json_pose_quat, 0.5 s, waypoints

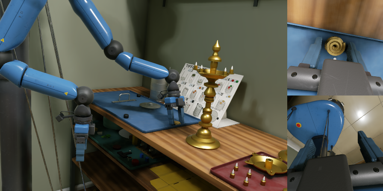R 190 -216 815, 0 0 -100, 0 -100 0, 94. L 625 69 861, 16 -25 -95, -86 -50 -1, 56. Base. Camera 281 -1242 1308, 12 96 -24, 99 -11 8
{"right": {"position": [0.190, -0.216, 0.815], "rotation": [0.002, 1.000, 0.000, -0.001], "gripper": 0.094}, "left": {"position": [0.625, 0.069, 0.861], "rotation": [0.072, 0.857, -0.494, 0.132], "gripper": 0.056}, "base": [0.000, 0.000, 0.000]}

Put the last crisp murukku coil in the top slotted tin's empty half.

{"left": {"position": [0.624, 0.069, 0.861], "gripper": 0.050}}
